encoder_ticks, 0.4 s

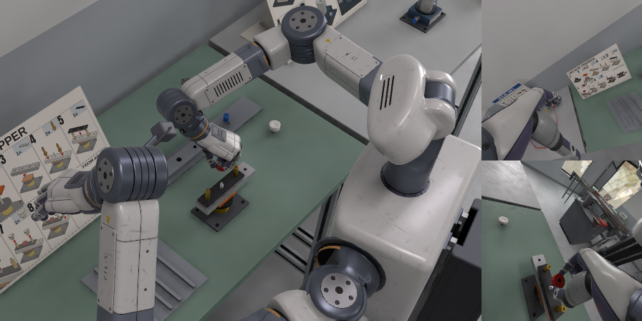R joints 89 24 -105 86 110 -105 -147, 464 -148 157, 0 0 -100, -88 -48 0, 13, tips 15 27 124, 15 65 126, 7 45 63, -10 43 56, -22 42 51. L joints 100 65 -43 110 87 -115 40, 431 343 547, 0 0 -100, -100 0 0, 96, tips 15 12 123, 21 -106 124, 4 -106 125, -13 -107 122, -28 -104 102. Torso joints 810. Base. Camera -26 794 1435, 27 -58 -76, -87 -49 6
3059,2326,850,3032,3298,849,380,13,15,27,124,15,65,126,7,45,63,-10,43,56,-22,42,51,3190,2788,1561,3302,3039,739,2503,96,15,12,123,21,-106,124,4,-106,125,-13,-107,122,-28,-104,102,810,0,0,2048

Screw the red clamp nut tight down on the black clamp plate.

3027,2293,834,3042,3235,859,312,0,17,45,119,17,48,120,7,45,63,-11,43,56,-21,42,51,3191,2789,1562,3302,3040,739,2503,96,15,12,123,21,-106,124,4,-106,125,-13,-107,122,-28,-104,102,810,0,0,2048
